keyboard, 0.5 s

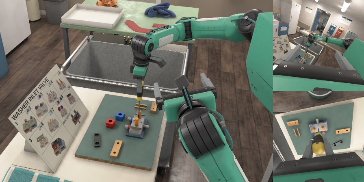R 44 772 1141, 0 100 0, -20 0 -98, 31. L 126 433 662, -8 7 99, 97 -21 9, 110. Base. Camera 1028, 2 57 82, 100 -4 0

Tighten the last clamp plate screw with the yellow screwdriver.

R> a7 r2 w2 q56 x9
